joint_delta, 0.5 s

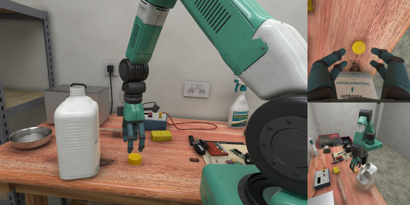R joints 55 39 112 0 30 -162, 319 -372 75, 0 0 -100, -30 96 0, 61, tips 18 -39 147, 18 38 147, -18 38 147, -18 -39 147. Torso joints 918. Camera 269 215 381, -3 -97 -26, -100 2 4

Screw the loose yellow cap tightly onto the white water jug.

R508529510501461492480t500506499i500491499m500491499r500509499
